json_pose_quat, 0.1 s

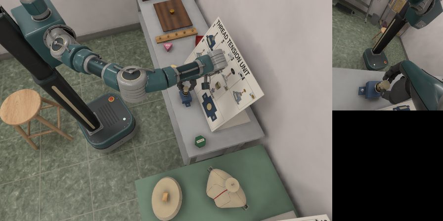R 418 -487 891, 0 -1 -100, -65 76 -1, 20, tips 15 28 125, 24 63 126, 6 63 126, -10 41 66, -21 39 60. Base. Camera 82 -878 1690, 22 39 -89, 82 -57 -5
{"arm": {"position": [0.418, -0.487, 0.891], "rotation": [0.003, 0.344, -0.939, 0.005], "gripper": 0.020, "thumb": [0.015, 0.028, 0.125], "index": [0.024, 0.063, 0.126], "middle": [0.006, 0.063, 0.126], "ring": [-0.010, 0.041, 0.066], "little": [-0.021, 0.039, 0.060]}, "base": [0.000, 0.000, 0.000]}

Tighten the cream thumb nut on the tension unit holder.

{"arm": {"position": [0.417, -0.489, 0.892], "rotation": [0.004, 0.110, -0.994, 0.003], "gripper": 0.014, "thumb": [0.016, 0.034, 0.124], "index": [0.023, 0.061, 0.125], "middle": [0.006, 0.060, 0.125]}}
